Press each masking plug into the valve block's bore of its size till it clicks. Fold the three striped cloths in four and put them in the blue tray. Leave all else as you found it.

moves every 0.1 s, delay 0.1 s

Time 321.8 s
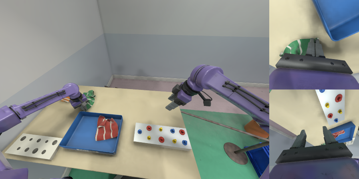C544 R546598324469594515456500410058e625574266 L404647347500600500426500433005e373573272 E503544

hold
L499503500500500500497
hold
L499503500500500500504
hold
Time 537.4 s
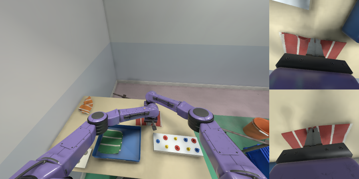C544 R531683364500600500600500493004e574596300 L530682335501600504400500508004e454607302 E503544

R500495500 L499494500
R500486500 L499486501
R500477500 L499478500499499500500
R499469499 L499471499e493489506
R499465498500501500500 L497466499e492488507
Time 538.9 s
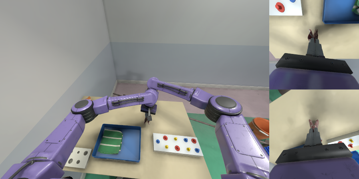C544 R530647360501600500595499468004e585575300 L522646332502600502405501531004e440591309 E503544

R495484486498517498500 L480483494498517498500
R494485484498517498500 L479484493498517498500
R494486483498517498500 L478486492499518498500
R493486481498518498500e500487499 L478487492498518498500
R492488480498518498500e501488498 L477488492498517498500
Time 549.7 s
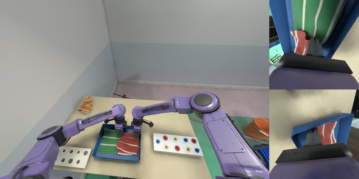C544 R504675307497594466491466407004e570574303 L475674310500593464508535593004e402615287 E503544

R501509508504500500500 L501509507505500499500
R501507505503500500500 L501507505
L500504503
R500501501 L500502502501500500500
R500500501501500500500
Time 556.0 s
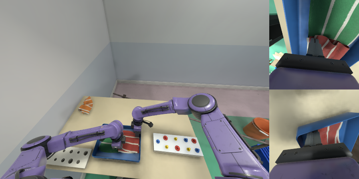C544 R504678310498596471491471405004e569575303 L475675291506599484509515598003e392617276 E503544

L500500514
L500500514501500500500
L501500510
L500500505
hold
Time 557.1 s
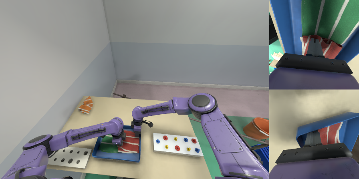C544 R504678310498596471491471405004e569575303 L476676297506599486509514599003e393617277 E503544

L501505500
L501505500
L500505500
L500505500
L500505500
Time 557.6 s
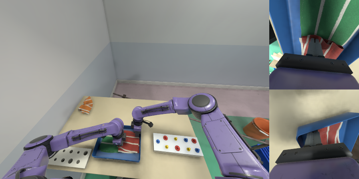C544 R504678310498596471491471405004e569575303 L476678297506599486509514599003e394618277 E503544

L500505500
L500504500
L500500500
hold
hold
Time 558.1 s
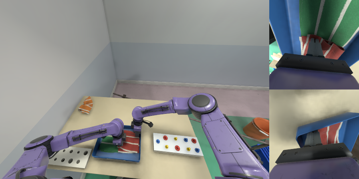C544 R504678311498596471491471405004e569575303 L476679297505599486509513599003e394618277 E503544

hold
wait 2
L500499498
L501499496
L501499494
L501500493
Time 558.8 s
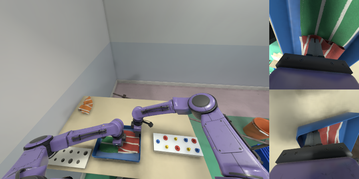C544 R504678310498596471491471405004e569575303 L476679296505599486509513599003e393618276 E503544

L501500492
L501500491
L501500491
L501500492
L501500492
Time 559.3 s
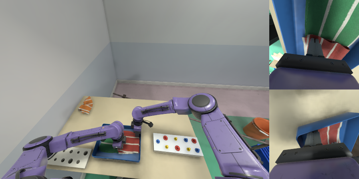C544 R504678310498596471491471405004e569575303 L476679292506599486509513599003e393618276 E503544

L501500493
L500500495
hold
hold
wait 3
R500499500500500500514 L500496500
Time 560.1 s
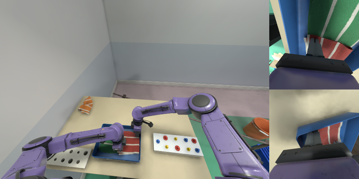C544 R504678310497596471491471405004e569575303 L476679290506599486509513599003e393618275 E503544

R500497500 L500492500e499499500
R500493502 L500485500e498497501
R500489504 L500480500499500500507e497494504
R501483507 L498473500e496490506
R501478509 L495469500500500500510
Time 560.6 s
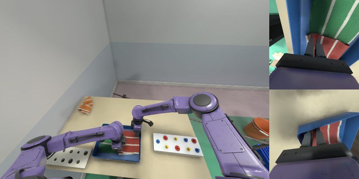C544 R504675311498596471491471405018e569574303 L476673290506599486509514599010e392617276 E503544

R501474510 L492466501
R501473509500500500504 L488467501500500500510
R500470508 L484469501e485480499
R500471506 L481473501e484481495
R500479503 L485482501e488487494
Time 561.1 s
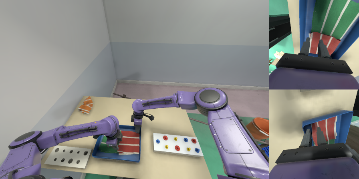C544 R504663315497596471491471405022e571567302 L471658291506599486509513599030e387608278 E503544

hold
hold
hold
hold
R500500500
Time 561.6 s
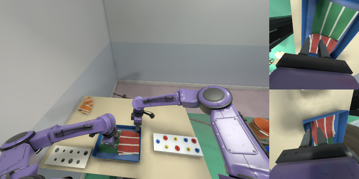C544 R505659316497596471491471405022e572564302 L468655291506599486509514599030e384605276 E503544

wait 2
R502499501 L496499503500498500500
R504497503501500500503 L492497507501495500503
R507495505502500500500 L485495513502491500500
R509494505 L481493517503489501504
R512493507503500499500 L475492521503486501500
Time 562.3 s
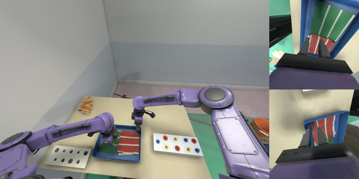C544 R506658317497596472491472404025e573563302 L466655293507599487503513599033e382603275 E503544

R515492508504500499503e513494496 L472492524503483501503
R516491509504500499500 L469491526503481501500
R516490508504500500500 L468492526504481501503
R515490509504500500500 L468492527504482501500
R516491508504500500505 L469494526504482501504e490487484
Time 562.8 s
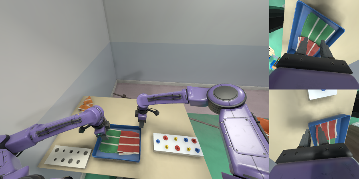C544 R512654320498597477491477403028e579560300 L453650304508600494477508597043e375594268 E503544

R516492508503500499500 L469494526503482501500
R517492507504500499500 L469496526503481501503
R517491507504500499500 L469497526504481502500
R517491506504500500503 L470498526504481502503
R516492506504500502500 L470499525503481501500
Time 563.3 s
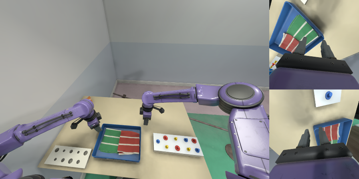C544 R520650324499599484491484402033e585556297 L439648316507600501450502587050e371588261 E503544

R516493505504500503500 L470500525501481500503
R515493505504500504500 L471500524500481500500
R515493505504500505500e524502489 L471500524500481500500
R514493505503501506500 L471500524501481500500
R515493504503501506503 L471501524501481500505
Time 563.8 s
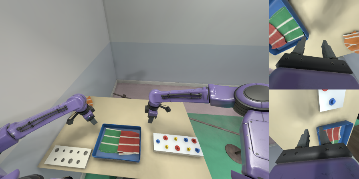C544 R527647327494599490491489401036e593554292 L425648327505600505427501568056e369585260 E503544

R515494504503500506500 L471501524501481500500e501505501
R515494503504500505500 L471501523501481500503e502505503
R514494503504500505500 L471502523500482500500
R514494503504501505500 L472502523500482500503
R515494503503501506500 L472503523501481500500
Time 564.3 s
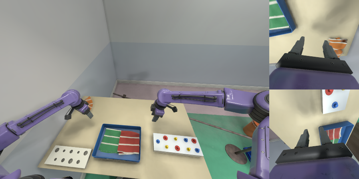C544 R533644328485599496491494401039e604556286 L412649338504600507410501543064e370587260 E503544

R515495503503500506500 L473503523501481501500
R514495502503500505500 L476503521501483501500
R511496501503500504500 L480503518500486500503
R509497500502500503500 L483503513500489500500
R506498500502500502500 L488502509501492500500
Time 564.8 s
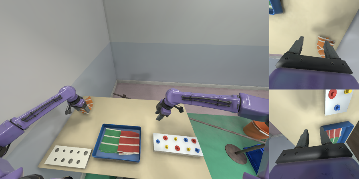C544 R539642329476597501491499400039e612557279 L400650348502600508401500517070e372588264 E503544

R504499501 L493501505501495500500
L497500502
hold
hold
L498501504500501501497
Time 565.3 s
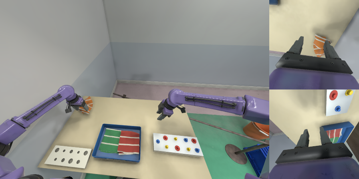C544 R541641330475597503491500400039e614558277 L397651351501600509400501509070e372589266 E503544

L496503508
L494506514499502500497
L491508519498503500492e511513517
L488512524498503500500
L487515527498504501494
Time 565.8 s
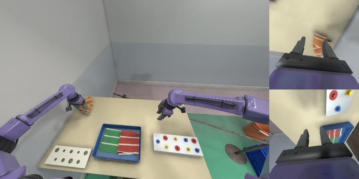C544 R541641330475597503491500400039e614558277 L395653355501600507401501511059e375591270 E503544

L487518527498505501500
L488521526498505501492
L488525523497505501500
L490529520497506501496
L493532514498506501500
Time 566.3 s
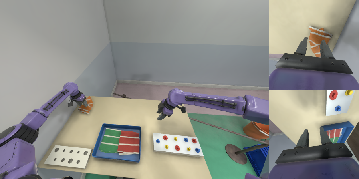C544 R541641330475597503491500400039e614558277 L389661367501600503402501518045e384597282 E503544

L496535507499505501500e521515514
L498532503
L499529500500501501500
L500522500
L500517500
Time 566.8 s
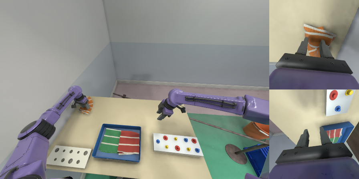C544 R541641330475597503491500400039e614558277 L387675370501600500403501524041e394602289 E503544

hold
hold
L500502499
hold
hold
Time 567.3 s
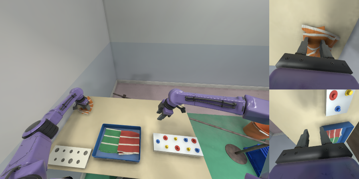C544 R541641330475597503491500400039e614558277 L387679371500600500403500524041e395603290 E503544

hold
hold
L500502500
L500503500
hold
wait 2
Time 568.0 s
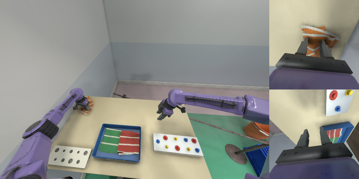C544 R541641330475597503491500400039e614558277 L387680370500600500403500524041e395604289 E503544

L500502499
hold
L500502500
L500502500
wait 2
L500502500
hold
L499502500500500503500
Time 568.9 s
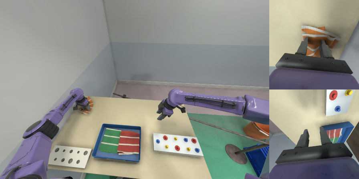C544 R541641330475597503491500400039e614558277 L387681370500600500403500524041e396604290 E503544

L498503500501500506500
L498503500501500506500
hold
hold
L499503500
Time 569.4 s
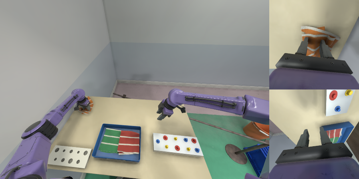C544 R541641330475597503491500400039e614558277 L387681371494600502403493524041e395604289 E503544

hold
hold
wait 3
L499502500500500500493
L499503500
hold
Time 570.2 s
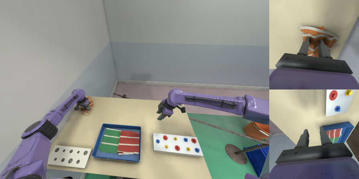C544 R541641330475597503491500400039e614558277 L387681371493600502403493524034e395604289 E503544

hold
L500503499499500500495
hold
hold
hold
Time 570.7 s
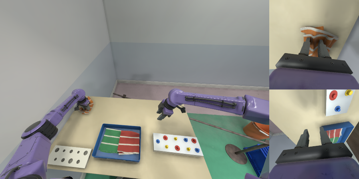C544 R541641330475597503491500400039e614558277 L387681371493600502403493524030e395604289 E503544

L500503500500500499493
hold
hold
hold
L500503499499500500494
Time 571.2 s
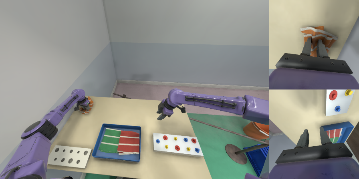C544 R541641330475597503491500400039e614558277 L387681371493600502403493524023e394604289 E503544

hold
hold
hold
L500504500499500499494
L500503500
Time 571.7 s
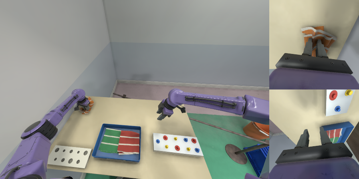C544 R541641330475597503491500400039e614558277 L387681371493600502403493524012e394604289 E503544

hold
L500504500500501500500
L500503500500501500495
hold
L500504499
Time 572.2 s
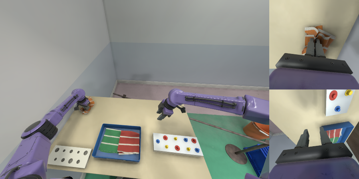C544 R541641330475597503491500400039e614558277 L387681371493600502403493525008e395604289 E503544

hold
hold
hold
hold
L500503499
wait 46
L500498500
L500495499
L501488499
L502482499
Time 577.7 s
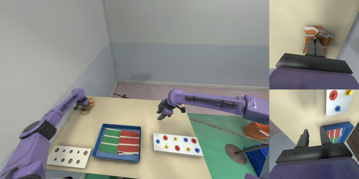C544 R541641330475597503491500400039e614558277 L387679370493600502403493525006e394603288 E503544

L503474499500500499495
L503470498
L504467497499502499500
L506468496499503498500e490492494
L507468496499504498500
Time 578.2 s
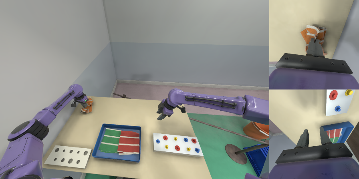C544 R541641330475597503491500400039e614558277 L388667370494600502404494526003e389599286 E503544

L508469495499504497500
L508468494499504497500
L509469493499503497500
L509472493499503498500
L508477494499503498500e496495497
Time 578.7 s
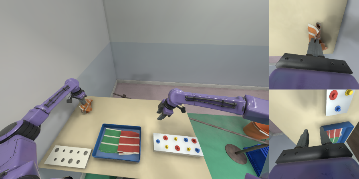C544 R541641330475597503491500400039e614558277 L392653367498600501405498531003e385594283 E503544

L507482496
L505487497499502499500
hold
L501497499
hold
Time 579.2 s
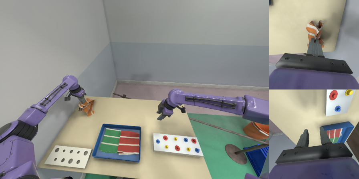C544 R541641330475597503491500400039e614558277 L394646365500600500406500534003e383592282 E503544

hold
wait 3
R500500499500501501500 L502495499
R500500499500501503500 L503488499
R500499499501501504500 L506479499500501500500
R501499499501501505500 L508473498500502500500
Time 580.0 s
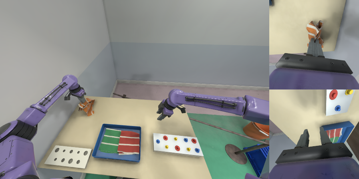C544 R541641329474596503490500400039e615558276 L395645365500600500406500534003e383592282 E503544

R501499499501501506500 L512466497500503500500
R501500500501501508500 L514461496499503499500e500489504
R501499500502502509500 L517458496499503499500e501489504
R501499500502502509500 L518458496499503500500e502488505
R501499499502502508500 L521459495500503500500e502487505
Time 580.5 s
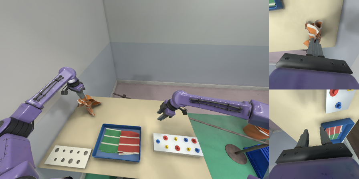C544 R541641329464593505488501401039e619561273 L400629364501600499407501538003e382586283 E503544

R501499499501501508500 L523460495500503500500
R500499499501502509500 L525462494500504500500
R500499499501502509500 L526463494500505500500
R500499499502502509500 L528465493500506500500
R501499499502501508500 L530466493499507500500
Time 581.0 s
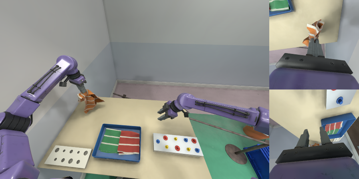C544 R542641329452587508485501401039e623565267 L410611362500600500410500543003e383580285 E503544

R501498499502501508500 L532468492499508500500
R501499499501502508500 L534470492500508500500
R501499500501502509500 L535472492500508499500
R501499499501502509500 L536473492500508499500
R502499499502502509500 L537475492500508500500e512476508
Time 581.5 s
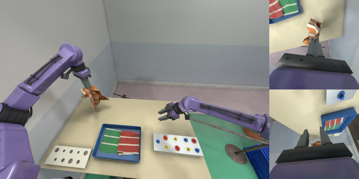C544 R542640329441580512483502402039e626569262 L425597358500600500415500553003e387571289 E503544

R501498499502502508500 L539477491500508500500
R501498499502501508500 L540480491500508500500
R501498499502501508500 L541483490500508499500
R501499500501501509500 L542485491500508499500
R501498500501502509500 L543487491500509499500
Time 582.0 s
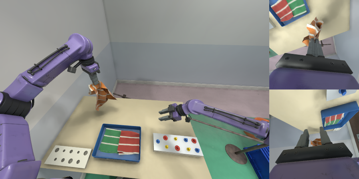C544 R542639328431571515480502402039e629573257 L443587354500600500422500563003e393561293 E503544

R502498500501502509500 L543487491500509500500
R502498499502502508500 L543489491500508500500
R502498499502502508500 L544489491500508500500
R501498499502502508500 L544491491500508499500
R501498499501502509500 L544492491500508500500e527492511
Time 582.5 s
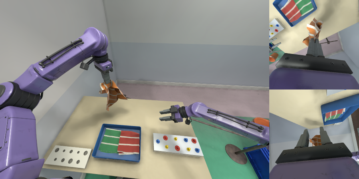C544 R543638328423561519477501403039e630576253 L462581350500600500431500573003e403555298 E503544

R502499500501502509500 L543494491500508500500e528494511
R502498500501501508500 L540495492500507500500e527496510
R502499500502501506500 L535497493500506499500
R501498499502501505500 L527498495500505499500
R500499499501501504500 L519499496
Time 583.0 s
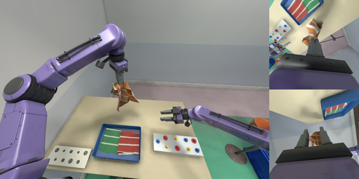C544 R544638328416550522475500403039e631578250 L481579346500600499440500580003e415552303 E503544

L510499497500502500500
R499500500 L504500499
hold
hold
hold
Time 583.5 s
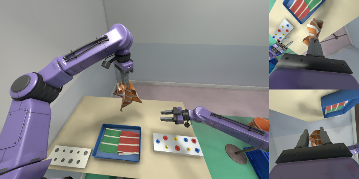C544 R544638328415547523474500404039e631579249 L487578345500600499442501582003e419551304 E503544

hold
hold
hold
hold
hold
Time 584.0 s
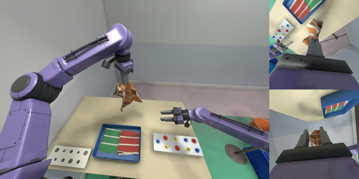C544 R544638328415547523474500404039e631579250 L487578345500600499442501582003e419551304 E503544

hold
hold
hold
hold
hold
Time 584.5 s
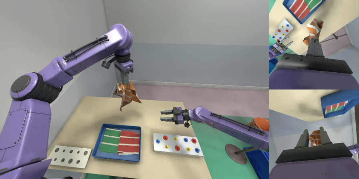C544 R544638328415547523474500404039e631579249 L487578345500600499442501582003e419551304 E503544

hold
hold
hold
hold
hold
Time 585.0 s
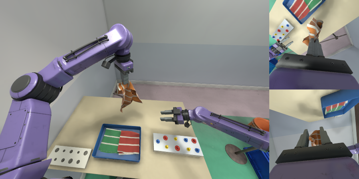C544 R544638328415547523474500404039e631579249 L487578345500600499442501582003e419551304 E503544

hold
hold
hold
hold
hold
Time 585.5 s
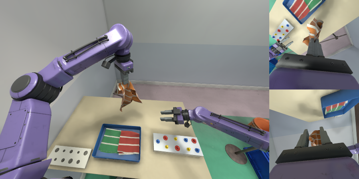C544 R544638328415547523474500404039e631579249 L487578345500600499442501582003e419551304 E503544

hold
hold
hold
hold
hold
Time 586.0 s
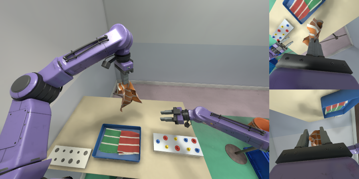C544 R544638328415547523474500404039e631579249 L487578345500600499442501582003e419551304 E503544

hold
hold
hold
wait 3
R497499502502500501500
R494498504505500502503
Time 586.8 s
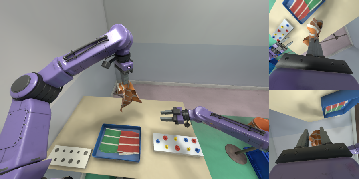C544 R544638328415547523474500404039e631579249 L487578345500600499442501582003e419551304 E503544

R490496507508499503500
R487494510510499504500
R484493512513499506500
R482492514516499507500
R480491515517499507500
